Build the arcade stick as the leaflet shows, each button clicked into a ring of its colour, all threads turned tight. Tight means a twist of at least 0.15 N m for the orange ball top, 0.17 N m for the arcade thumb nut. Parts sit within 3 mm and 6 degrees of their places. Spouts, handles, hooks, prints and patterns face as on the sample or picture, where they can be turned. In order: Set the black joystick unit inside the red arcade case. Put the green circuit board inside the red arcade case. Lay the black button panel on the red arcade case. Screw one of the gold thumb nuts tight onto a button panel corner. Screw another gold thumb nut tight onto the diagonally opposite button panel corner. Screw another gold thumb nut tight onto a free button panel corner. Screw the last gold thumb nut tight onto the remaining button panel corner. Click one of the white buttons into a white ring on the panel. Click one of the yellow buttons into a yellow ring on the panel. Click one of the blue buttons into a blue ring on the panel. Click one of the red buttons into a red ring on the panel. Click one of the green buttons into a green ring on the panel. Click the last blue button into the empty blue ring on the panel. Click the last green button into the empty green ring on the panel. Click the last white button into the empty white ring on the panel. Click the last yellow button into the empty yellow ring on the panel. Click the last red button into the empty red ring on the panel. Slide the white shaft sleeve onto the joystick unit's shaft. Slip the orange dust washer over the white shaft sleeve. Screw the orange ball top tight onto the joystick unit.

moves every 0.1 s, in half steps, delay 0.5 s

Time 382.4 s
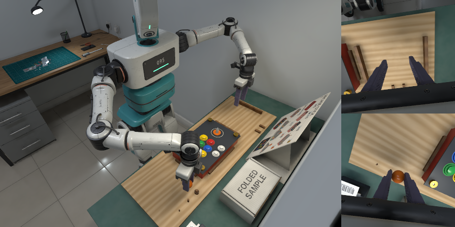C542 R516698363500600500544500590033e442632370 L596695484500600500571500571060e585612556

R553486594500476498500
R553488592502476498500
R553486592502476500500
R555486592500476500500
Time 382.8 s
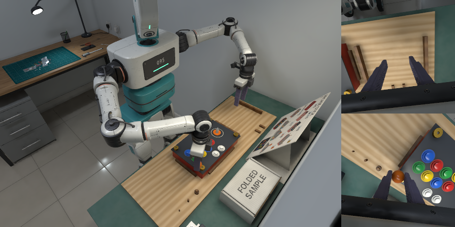C542 R528695384500600500527500596033e456631374 L596695484500600500571500571060e585612556

R555486594500476498500
R553486592500478498500
R549490586500478500500
R543496576500480500500
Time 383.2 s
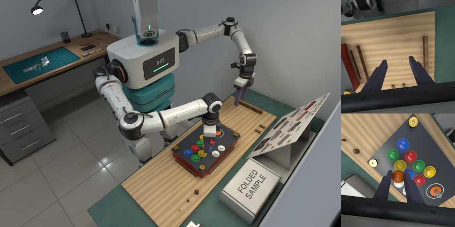C542 R541692408500600500506500600033e471630382 L596695484500600500571500571060e585612556

R528508548502484498500
R512518520502490498500
R504514504
R502504500500498500500
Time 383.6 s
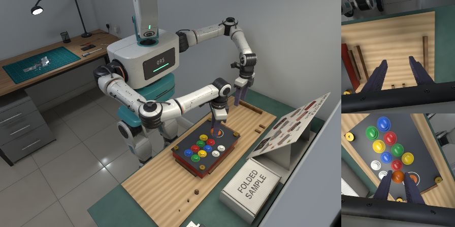C542 R551689426500600500490500600033e486627395 L596695484500600500571500571060e585612556

hold
hold
R498508500
R496516500
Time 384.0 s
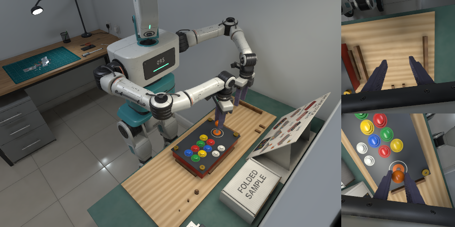C542 R557692435500600500480500598033e490628400 L596695484500600500571500571060e585612556

R498520500
R500516500
R500510500
hold
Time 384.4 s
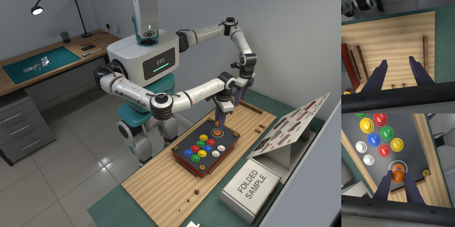C542 R557692435500600500480500598033e490629400 L596695484500600500571500571060e585612556

hold
R500502500500514500500
R500502500500532500500
R500502500500564500500
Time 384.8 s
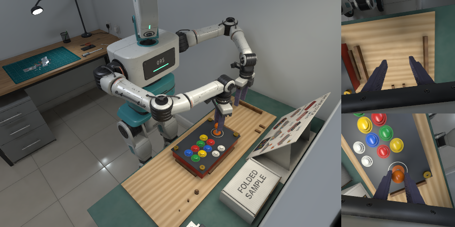C542 R556695435500600500480500598033e490630400 L596695484500600500571500571060e585612556

R500502500500594500500
R500502500500608500500
R500502500500610500500e500514502
R500502500500610500500
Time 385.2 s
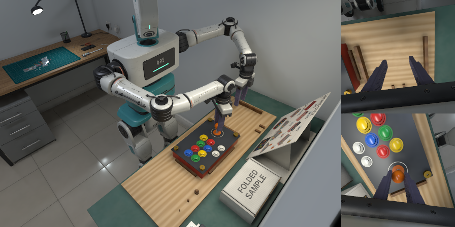C542 R556695435500600500487500599033e490630400 L596695484500600500571500571060e585612556

R500502500500610500500
R500502500500610500500
R500502500500610500500
R500502500500610500500
